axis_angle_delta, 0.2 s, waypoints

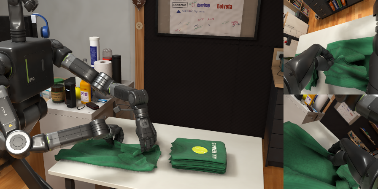R 433 28 841, 3 36 -93, -7 93 35, 0, tips 16 45 122, 24 56 126, 4 55 125, -13 50 122, -28 52 109. L 593 -7 862, -6 22 -97, -59 78 21, 0, tips 16 -45 122, 21 -56 126, 4 -53 124, -13 -48 122, -27 -50 110. Base. Camera 982 -1191 1531, -30 90 -32, 95 32 0

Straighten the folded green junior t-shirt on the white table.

right position: 0.0 -0.2 -0.5; rotation: 0.90 -0.03 -0.44 1.1; thumb: 0.3 2.3 -1.2; index: -0.4 -1.7 -0.7; middle: 0.1 -0.6 -0.3; ring: 0.0 0.0 0.0; little: 0.0 0.0 0.0
left position: 0.0 -0.4 -0.9; rotation: 0.46 0.40 0.79 1.3; thumb: 0.3 -2.3 -1.1; index: -0.2 2.0 -0.9; middle: 0.0 0.6 -0.3; ring: 0.0 -0.1 0.0; little: 0.0 0.0 0.0
